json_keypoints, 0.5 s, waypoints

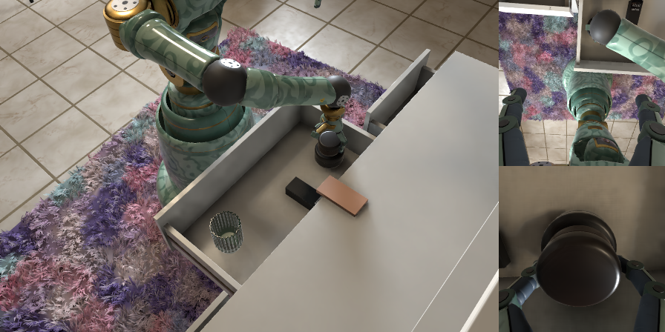R 444 27 59, 1 0 -100, -100 0 -1, 51, tips 0 -33 96, 0 29 97. L 389 73 425, 0 1 -100, 0 -100 -1, 83, tips 0 50 96, 0 -49 97. Camera 799 -565 916, -44 39 -81, 74 67 -8
{"right": {"points": [443.0, 27.5, 178.9, 479.1, 26.8, 59.1, 408.3, 27.0, 58.7], "thumb": [0.0, -33.1, 96.3], "index": [0.0, 28.6, 96.5]}, "left": {"points": [388.1, 72.0, 545.3, 388.7, 21.4, 424.9, 388.6, 124.6, 425.7], "thumb": [0.0, 49.7, 96.4], "index": [0.0, -49.3, 96.7]}}

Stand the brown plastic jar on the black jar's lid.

{"right": {"points": [443.0, 27.2, 178.0, 488.1, 26.6, 58.2, 399.1, 26.8, 57.7], "thumb": [0.0, -39.8, 96.4], "index": [0.0, 39.5, 96.5]}, "left": {"points": [388.0, 72.1, 545.3, 388.7, 21.6, 424.8, 388.5, 124.8, 425.8]}}
